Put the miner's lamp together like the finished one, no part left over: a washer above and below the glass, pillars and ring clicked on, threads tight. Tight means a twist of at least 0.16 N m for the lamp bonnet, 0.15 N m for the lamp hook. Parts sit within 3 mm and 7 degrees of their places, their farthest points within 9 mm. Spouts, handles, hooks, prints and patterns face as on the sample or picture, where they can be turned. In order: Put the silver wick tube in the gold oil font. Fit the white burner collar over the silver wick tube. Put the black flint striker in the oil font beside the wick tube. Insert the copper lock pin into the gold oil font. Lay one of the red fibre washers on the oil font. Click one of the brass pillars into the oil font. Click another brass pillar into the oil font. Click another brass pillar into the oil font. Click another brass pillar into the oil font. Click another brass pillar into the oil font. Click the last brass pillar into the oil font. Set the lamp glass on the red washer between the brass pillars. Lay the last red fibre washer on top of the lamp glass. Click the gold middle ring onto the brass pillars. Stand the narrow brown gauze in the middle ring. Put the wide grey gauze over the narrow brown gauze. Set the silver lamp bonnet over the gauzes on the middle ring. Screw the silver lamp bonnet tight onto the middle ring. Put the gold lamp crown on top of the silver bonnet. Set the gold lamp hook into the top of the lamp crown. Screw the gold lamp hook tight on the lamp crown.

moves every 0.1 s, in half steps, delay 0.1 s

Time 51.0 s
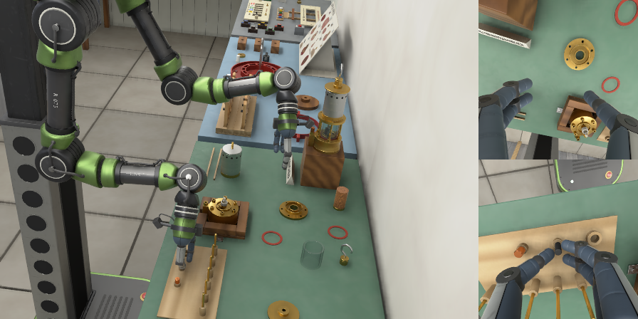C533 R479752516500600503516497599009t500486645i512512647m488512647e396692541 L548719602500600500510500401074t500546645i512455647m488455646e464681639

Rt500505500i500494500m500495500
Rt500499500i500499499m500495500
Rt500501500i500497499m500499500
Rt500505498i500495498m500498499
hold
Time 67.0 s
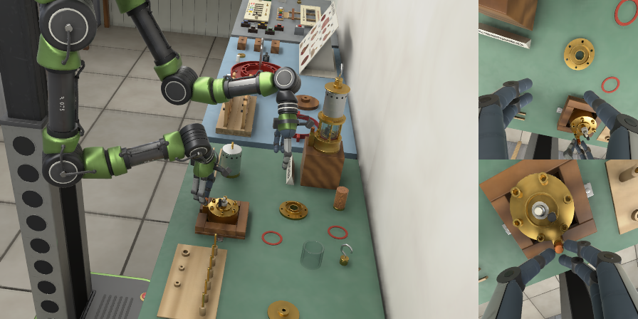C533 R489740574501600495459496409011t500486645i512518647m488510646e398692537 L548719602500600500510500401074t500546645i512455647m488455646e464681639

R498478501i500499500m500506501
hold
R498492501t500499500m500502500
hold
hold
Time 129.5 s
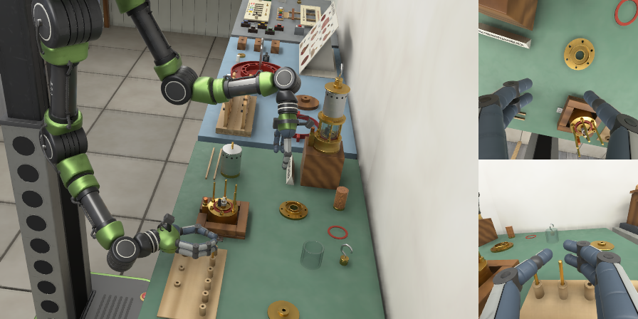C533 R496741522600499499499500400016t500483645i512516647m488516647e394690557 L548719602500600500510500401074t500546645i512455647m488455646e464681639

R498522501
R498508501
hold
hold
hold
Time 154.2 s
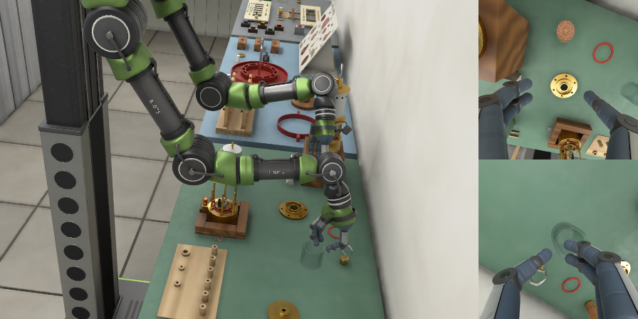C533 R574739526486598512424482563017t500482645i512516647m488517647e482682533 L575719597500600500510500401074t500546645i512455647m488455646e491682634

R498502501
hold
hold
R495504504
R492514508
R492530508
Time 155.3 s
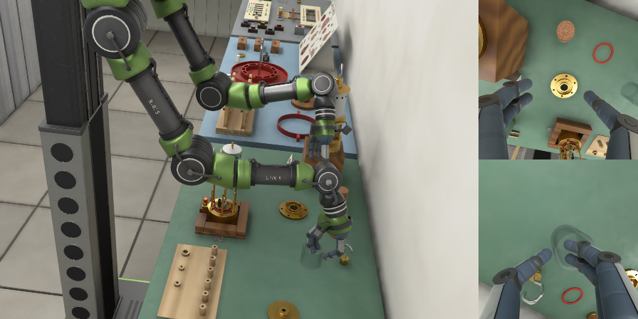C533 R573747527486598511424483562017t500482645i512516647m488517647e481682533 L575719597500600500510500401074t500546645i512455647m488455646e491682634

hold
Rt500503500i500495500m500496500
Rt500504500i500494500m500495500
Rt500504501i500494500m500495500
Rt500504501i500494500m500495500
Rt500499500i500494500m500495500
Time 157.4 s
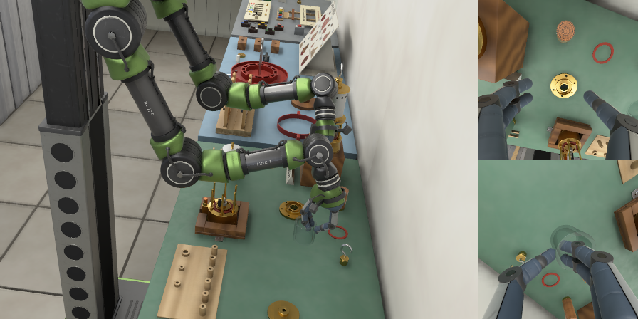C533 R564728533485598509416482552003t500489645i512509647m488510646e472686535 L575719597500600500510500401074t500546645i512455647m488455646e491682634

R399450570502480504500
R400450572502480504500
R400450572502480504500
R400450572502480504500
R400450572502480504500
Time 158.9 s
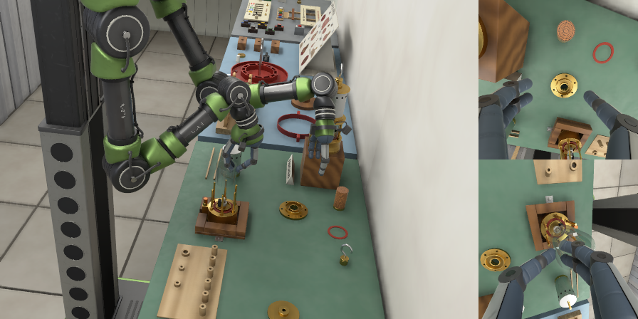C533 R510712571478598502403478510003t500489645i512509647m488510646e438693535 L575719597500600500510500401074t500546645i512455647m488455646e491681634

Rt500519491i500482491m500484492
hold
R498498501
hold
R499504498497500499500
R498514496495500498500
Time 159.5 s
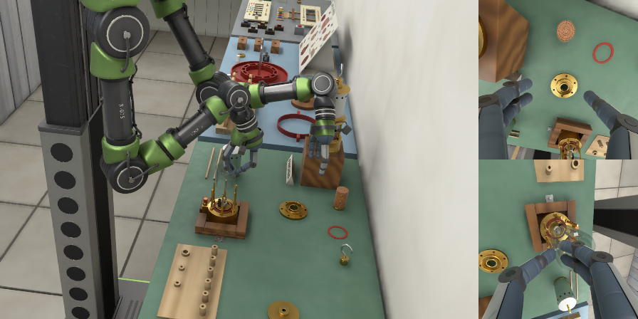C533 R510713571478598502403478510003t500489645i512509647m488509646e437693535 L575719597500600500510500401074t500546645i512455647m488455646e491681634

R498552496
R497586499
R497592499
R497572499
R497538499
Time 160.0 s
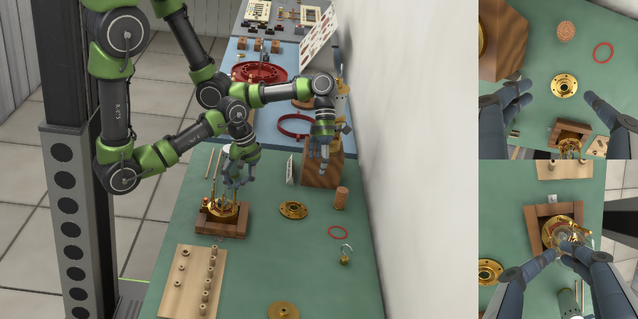C533 R511728571479598500403479510003t500489645i512509647m488509646e433693532 L575719597500600500510500401074t500546645i512455647m488455646e491681634

R498516501
hold
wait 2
R497498499
R497502499
R497506499498500501500
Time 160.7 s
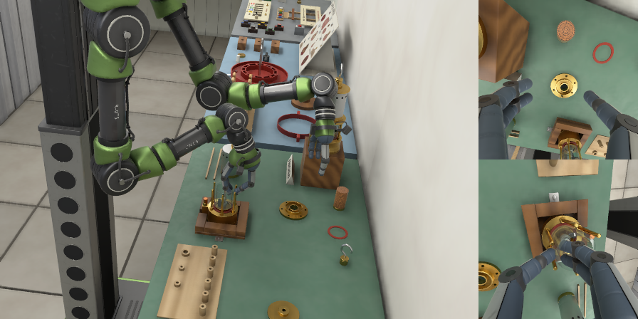C533 R511730571479598500403479510003t500489645i512509647m488509646e432693532 L575719597500600500510500401074t500546645i512455647m488455646e491681634

R497508499
R498508501
R498508501
R498506501
R497504499
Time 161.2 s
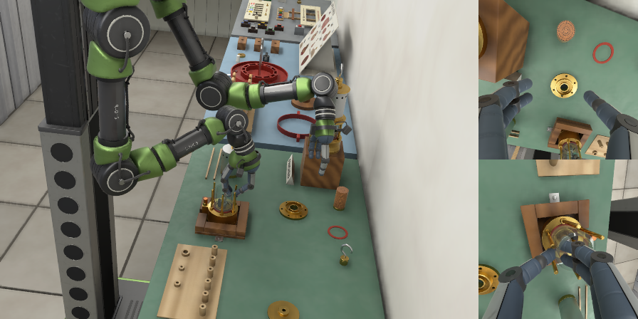C533 R510732571478598499403479511003t500489645i512509647m488509646e432693531 L575719597500600500510500401074t500546645i512455647m488455646e491681634

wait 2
Rt500518492m500483492
hold
Rt500514494i500486493m500487494
R498496501t500505498i500495498m500496498
R498494501t500499500i500501500m500501500
R498494501t500498500i500502500m500502500
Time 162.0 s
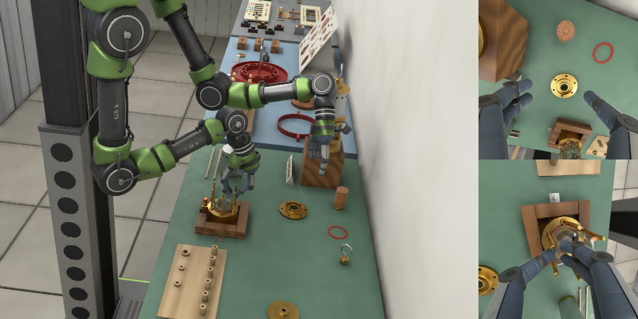C533 R510733570479598499403479511005t500488645i512510647m488510646e432693531 L575719597500600500510500401074t500546645i512455647m488455646e491681634

R498492501t500497500i500503500m500503500
R498482501
R498470501m500502500
R497464499i500503500
R497466499m500501500
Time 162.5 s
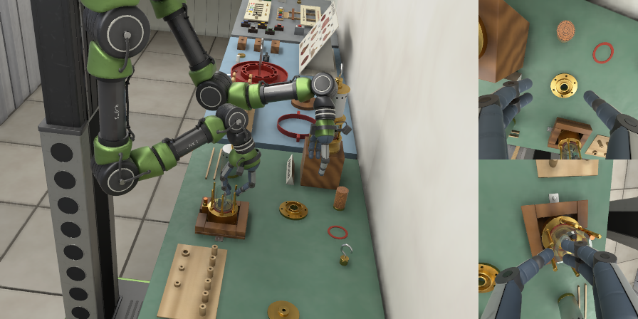C533 R510730571479598499403479510011t500485645i512513647m488513647e432693532 L575719597500600500510500401074t500546645i512455647m488455646e491681634

R497476499m500501500
Rt500499500i500501499
hold
R498498501
hold
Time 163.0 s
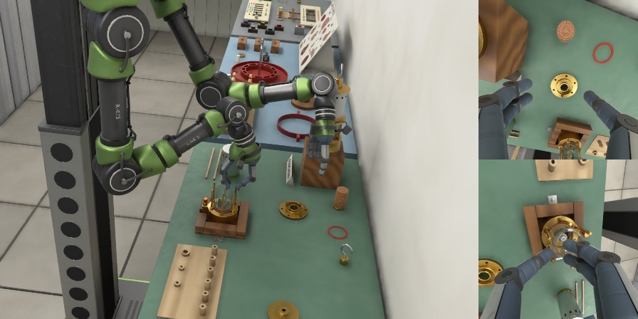C533 R510725570479598499403479511014t500484645i512515646m488515647e433693532 L575719597500600500510500401074t500546645i512455647m488455646e491681634

R500496500499500498500t500495500i500504500m500505500 L494498500
R509488501t500487500i500513500m500513500 L480498504
R526482500500498496500t500480500i500520500m500521500 L458500509
R556490499500498494500t500481500i500519500m500520500 L429500516
R583504496501498493500 L405500522
R607516497501498491500 L393500525
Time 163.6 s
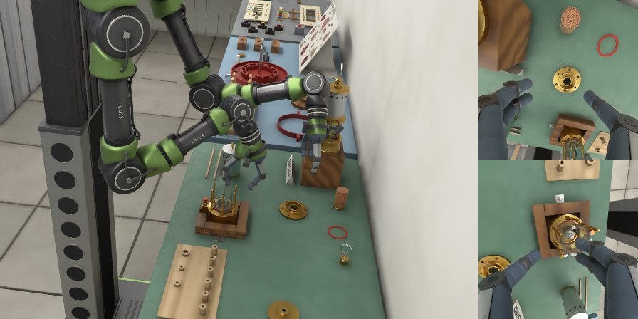C533 R517724570481598499402481510055t500463645i512535646m488535647e436693534 L568719598500600500510500401074t500546645i512455647m488455646e486684635

R620522496501496491500i500503500 L393500525
R626526496501496491500 L413500519
R628528495501496491500 L436498513
R628528495500498489500 L464498508
R628528495500498489500
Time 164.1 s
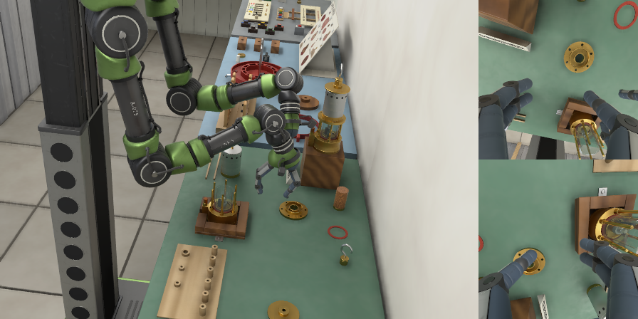C533 R543729569486599499401486507062t500460645i512539646m488539647e453692541 L549719603501600500510500401074t500546645i512455647m488455646e468691639

R628528497500498489500
R628528497500496489500
R628528495500496489500
R628528495502496488500
R626530496502498488500
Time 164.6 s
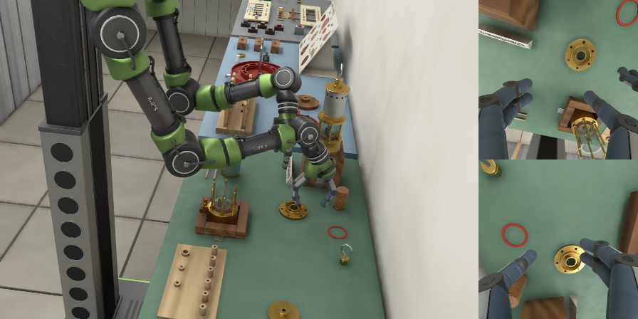C533 R572736568492600499400492505062t500460645i512539646m488539647e473685545 L548719603500600500510500401074t500546645i512455647m488455646e466691640

R620538496502498488500
R592556497502496490500 L497500499
R558570498501496491500
R526570500501498493500
R507556501
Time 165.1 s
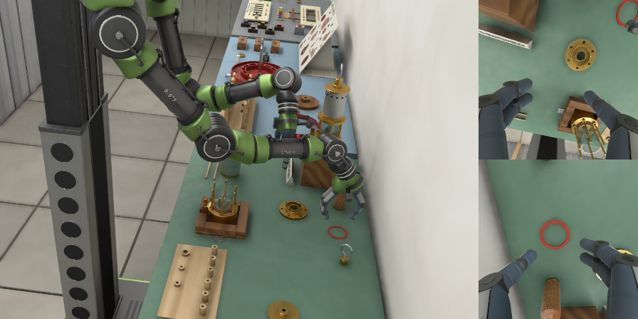C533 R593747568498600500400498503062t500460645i512539646m488539647e492674548 L548719603500600500510500401074t500546645i512455647m488455646e466691640

R498532501500500496500
hold
R496502500
hold
hold
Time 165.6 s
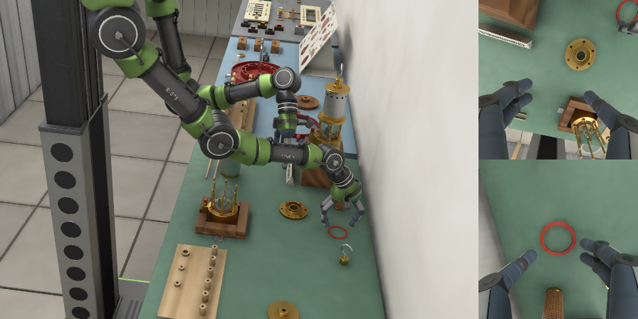C533 R593753568500600500400500503062t500460645i512539646m488539647e495672549 L548719603500600500510500401074t500546645i512455647m488455646e466691640

hold
hold
R497498499
L497498499
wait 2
R497500497
R496502495
R495506493501500502500
R495510493
R496512495
R497512497
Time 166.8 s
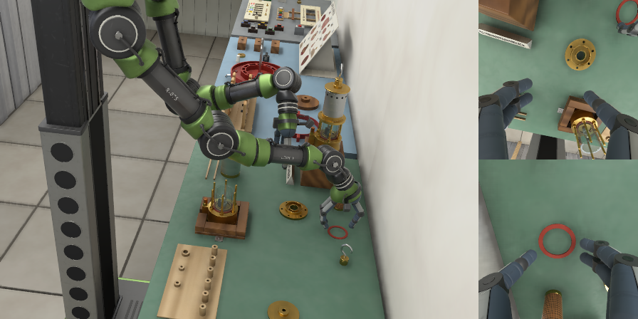C533 R593754567500600500400500503062t500460645i512539646m488539647e495672548 L548719603500600500510500401074t500546645i512455647m488455646e466691640

R497512499
R497512499
R496510500
R496510500
R498506501
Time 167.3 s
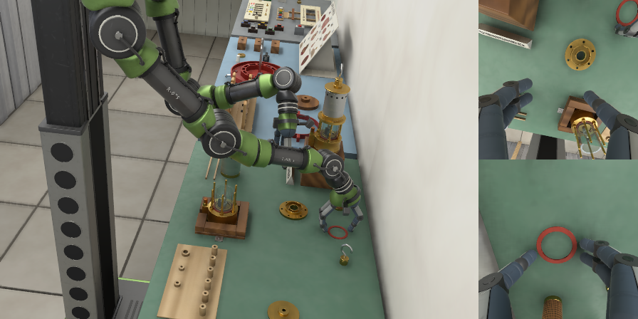C533 R593757567499600500400499503062t500460645i512539646m488539647e496671548 L548719603500600500510500401074t500546645i512455647m488455646e466691640

R498506501
R497498499
Rm500499500
hold
hold
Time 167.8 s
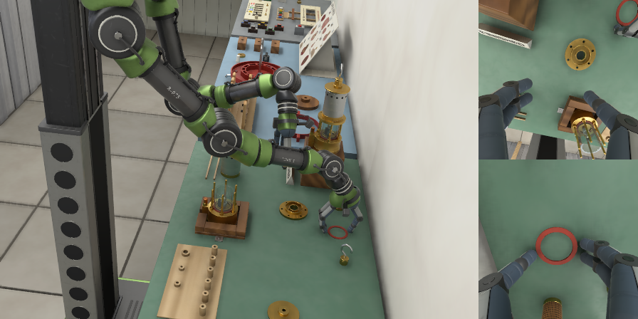C533 R593758567499600500400499503062t500460645i512539646m488539646e497670549 L548719603500600500510500401074t500546645i512455647m488455646e466691640

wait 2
Rt500503500i500497500m500496500
Rt500505500i500495500m500495500
Rt500505500i500495500m500495500
Rt500505500i500495500m500495500
R498500501t500505500i500495500m500495500
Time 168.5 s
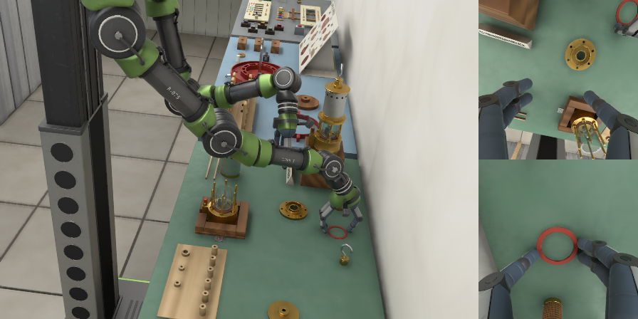C533 R593758567500600500400500503054t500464645i512535646m488535647e497670549 L548719603500600500510500401074t500546645i512455647m488455646e466691640

Rt500505500i500495500m500495500
Rt500499500i500495500m500495500
Ri500495500m500495500
Ri500495500m500495500
Ri500495500m500495500
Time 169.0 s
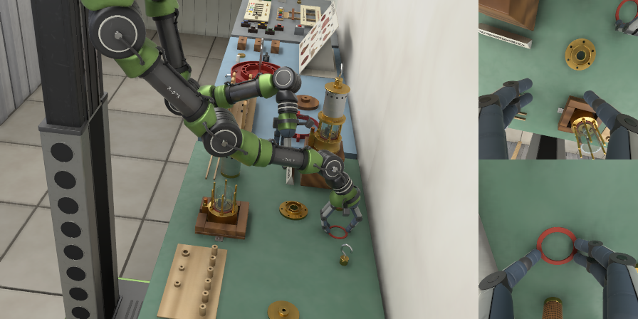C533 R593758567500600500400500503047t500466645i512531646m488529647e497670549 L548719603500600500510500401074t500546645i512455647m488455646e466691640

R497500499i500495500m500495500
Ri500495500m500495500
Ri500495500m500495500
R496498500i500495500m500495500
Ri500495500m500498500
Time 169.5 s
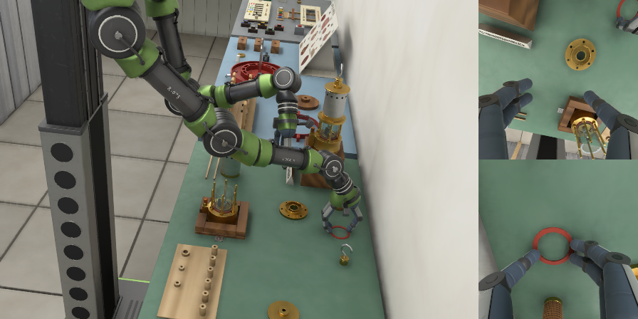C533 R593757567500600500400500503043t500464645i512525647m488523647e497670549 L548719603500600500510500401074t500546645i512455647m488455646e466691640

R496500500i500499500
R497500499t500507499i500496499m500495499
Rt500513497i500492497m500491497
Rt500517496i500488496m500488496
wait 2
R496480500
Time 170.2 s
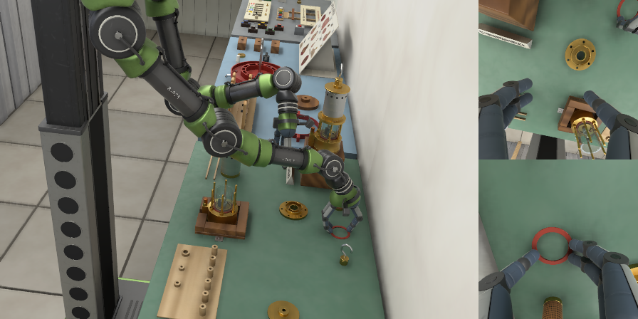C533 R593757567500600500400500503042t500464645i512524647m488521647e497670549 L548719603500600500510500401074t500546645i512455647m488455646e466691640

R493460499500502500500
R480434499501506497500
R458422502500510500500
R422424504500514500500
R395436507500516500500
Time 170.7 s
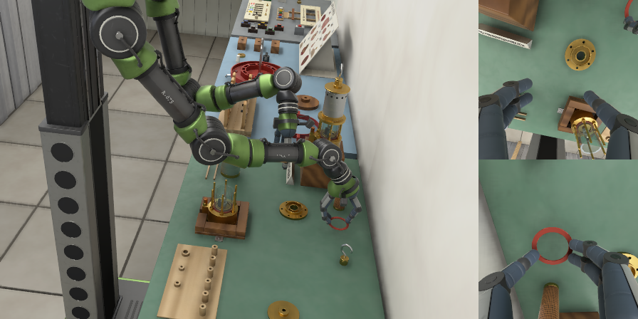C533 R589747567500600500400500507042t500464645i512524647m488521647e490676547 L548719603500600500510500401074t500546645i512455647m488455646e466691640

R376448508500516500500
R369452508500516500500
R369452508501514502500
R369454507501516502500
R369454508499516503500
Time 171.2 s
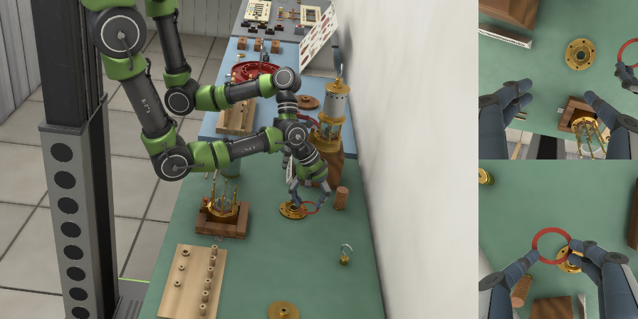C533 R560734569501600501402501519042t500464645i512524647m488521647e461689543 L548719603500600500510500401074t500546645i512455647m488455646e466691640

R369454508499516503500
R369454508499514503500
R369454508501514502500
R369456507501516502500
R369456508500516500500
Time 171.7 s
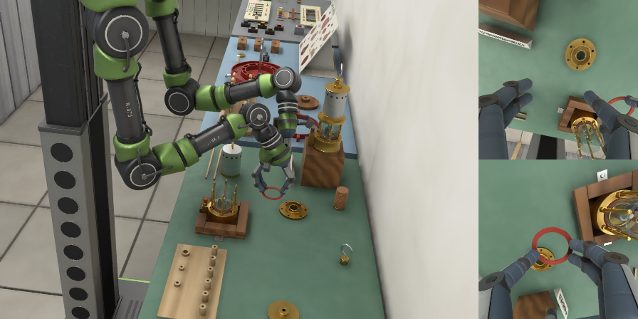C533 R532724571501600501405500530042t500464645i512524647m488521647e442693537 L548719603500600500510500401074t500546645i512455647m488455646e466691640

R369456508500516500500
R372458510499516503500
R386478508499516503500
R407504506499514503500
R441526505501510502500
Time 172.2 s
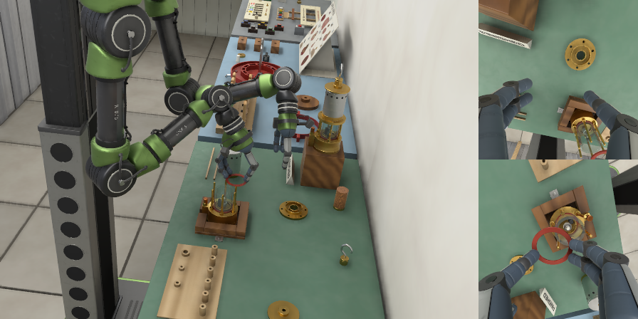C533 R507718572501600500409501541042t500464645i512524647m488521647e429693527 L548719603500600500510500401074t500546645i512455647m488455646e467691640

R471534503501506502500
R492528501
hold
hold
hold
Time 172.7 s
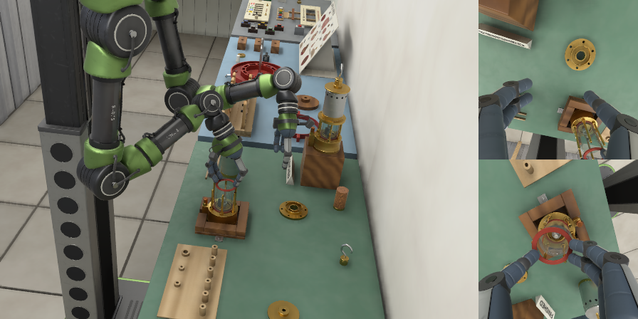C533 R504723573500600500410500544042t500464645i512524647m488521647e426692525 L548719603500600500510500401074t500546645i512455647m488455646e467691640

hold
R494498500503500501500
R493496503
R493496503
hold
R496498502502500499500
hold
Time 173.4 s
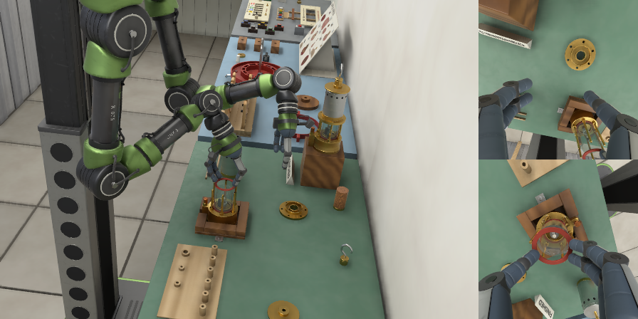C533 R503723573499600502410499544042t500464645i512524647m488521647e426692525 L548719603500600500510500401074t500546645i512455647m488455646e467691640

hold
R497500499
R498504501500502500500
R498508501500504500500
R496510502
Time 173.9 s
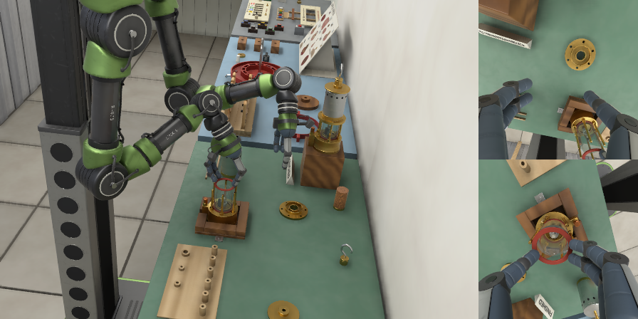C533 R503723573500600502410499544042t500464645i512524647m488521647e426692524 L548719603500600500510500401074t500546645i512455647m488455646e467691640

R496512502
R498512501
R498512501
R498512501
R498512501
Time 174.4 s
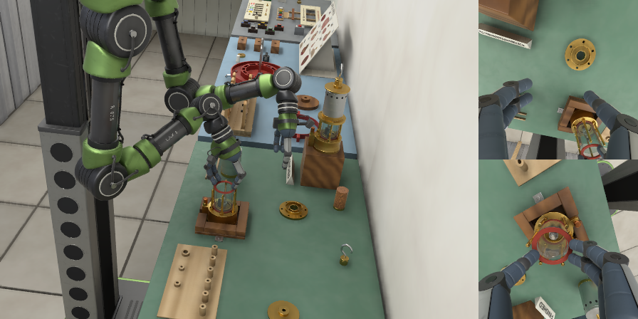C533 R503726573500600502411499545042t500464645i512524647m488521647e425692524 L548719603500600500510500401074t500546645i512455647m488455646e467691640

R498510501
R497506499
hold
hold
R498500501
hold
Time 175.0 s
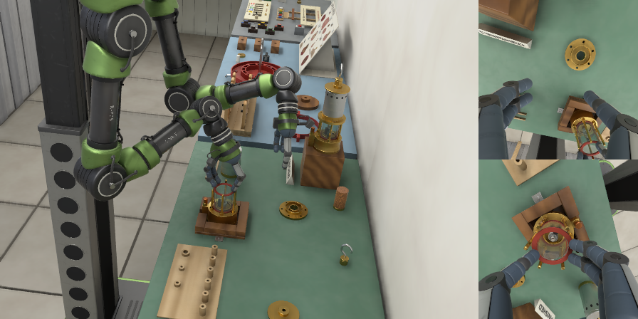C533 R503727573500600502411499545042t500464645i512524647m488521647e425692524 L548719603500600500510500401074t500546645i512455647m488455646e467691640

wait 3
R498500501
hold
hold
R498496501t500516497i500490497m500490496
R498494501t500511498i500497498m500498498
Rt500505500i500505500m500507500
Rt500502500i500507500m500510500
Rt500501501i500506500m500509500
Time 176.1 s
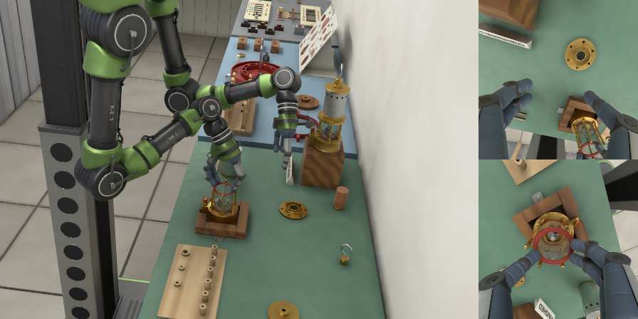C533 R503727573500600502411499545042t500466645i512527647m488524647e425692524 L548719603500600500510500401074t500546645i512455647m488455646e467691640

Rm500505500
Ri500502500
hold
R499500498
R499504498
hold
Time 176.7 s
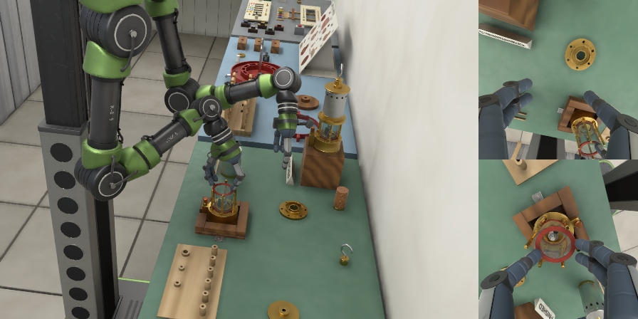C533 R503727573500600502411499545048t500467646i512532647m488532647e425692524 L548719603500600500510500401074t500546645i512455647m488455646e467691640

R502502499
hold
R504500498
R503500497
R503500497
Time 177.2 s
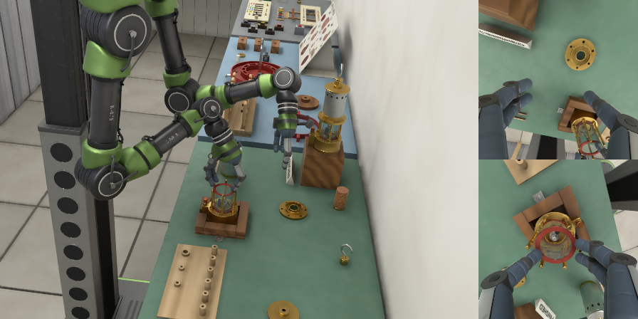C533 R504728573500600502411499545048t500467646i512532647m488532647e425692524 L548719603500600500510500401074t500546645i512455647m488455646e467691640

Rt500499499
R502498499
R500498500
hold
hold
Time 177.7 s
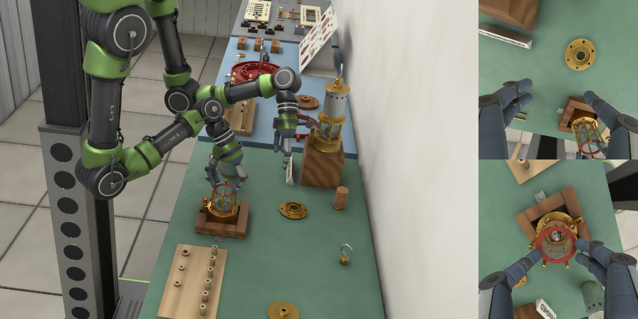C533 R504728573500600502411499545049t500466645i512532647m488532647e425692524 L548719603500600500510500401074t500546645i512455647m488455646e467691640

R497482499 L506512493500504500500
R498460496 L513528484500508500500
R503436486 L525552470500514500500
R510426468498500501500 L535572460502518499500
R522446433 L543590452502522499500
R532474400497500499500 L548598448502524499500
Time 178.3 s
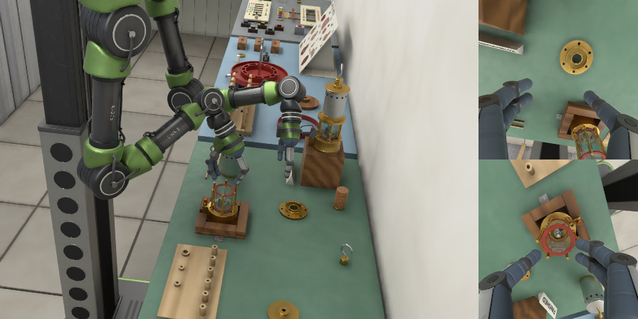C533 R505717569500600502411499545049t500466645i512532647m488532647e426692527 L553729598500600500502500400074t500546645i512455647m488455646e472689637

R538498378497502499500 L543598452502524499500
R542508370 L533588460499522498500
R542510370497500499500 L520572475499518498500
R542512372 L508552488
R539512380497500497500 L500530500
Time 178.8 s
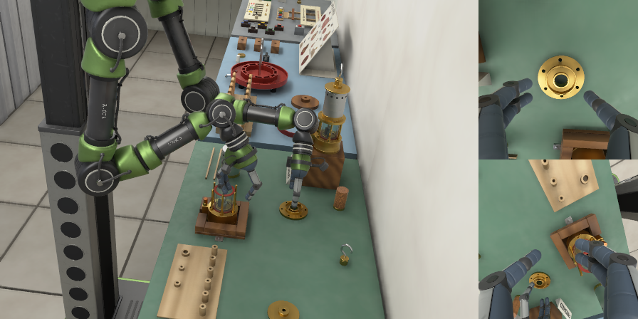C533 R514717546499600502411499546049t500466645i512532647m488532647e421692529 L560747589500600501486501401074t500546645i512455647m488455646e481686633

R536510392
R528508417 L499502503
R521504440497500499500
R510502466
hold
